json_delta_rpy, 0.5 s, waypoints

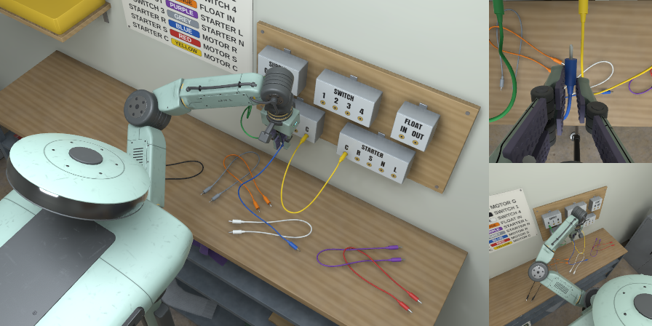R 661 -118 313, 21 2 -98, 0 -100 -3, 11. Base. Camera -202 -593 1410, 52 37 -77, 56 -83 -1

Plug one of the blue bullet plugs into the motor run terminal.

{"arm": {"position": {"x": 47.3, "y": 31.8, "z": -49.1}, "rotation": {"roll": 6.6, "pitch": 1.6, "yaw": 0.6}, "grip": 0.00}, "base": {"forward": -0.4, "left": 0.1, "turn_left": 0.0}}
